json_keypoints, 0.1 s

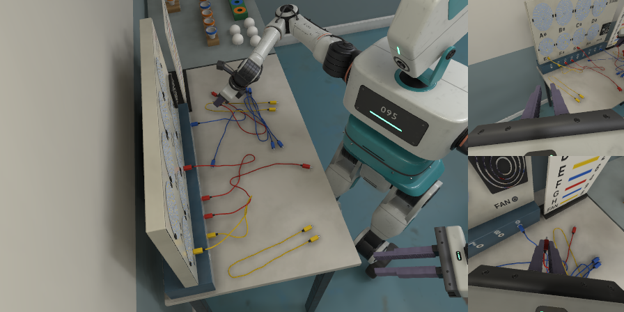R 307 -580 119, 19 -54 -82, -94 -33 0, 12. L 464 227 307, 56 -66 -50, -76 -64 0, 24. Base. Camera 829 247 1087, -33 -49 -81, -76 65 -8
{"right": {"points": [284.1, -515.4, 217.6, 321.6, -575.1, 119.2, 291.5, -585.5, 119.3]}, "left": {"points": [396.7, 306.5, 367.2, 446.8, 213.0, 306.9, 480.6, 241.5, 307.0]}, "base": [0.0, 0.0, 0.000]}

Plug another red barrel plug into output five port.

{"right": {"points": [308.7, -467.1, 243.2, 348.1, -523.3, 144.2, 330.2, -532.2, 144.2]}, "left": {"points": [396.7, 306.5, 366.9, 446.8, 213.0, 306.6, 480.6, 241.5, 306.7]}, "base": [0.0, 0.1, 0.000]}
